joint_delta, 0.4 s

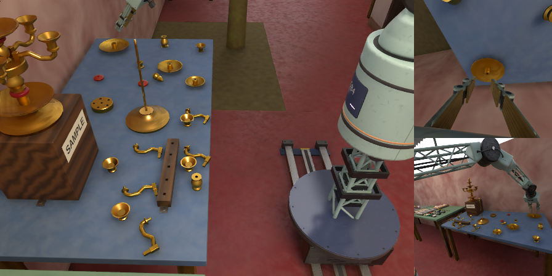R joints 34 75 52 30 19 -41, 1086 -650 134, 58 -20 -79, 32 95 0, 48. Torso joints 217. Base. Camera 595 912 784, 3 -74 -67, -100 -4 0

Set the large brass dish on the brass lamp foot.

R485561410556468470500 B500500500
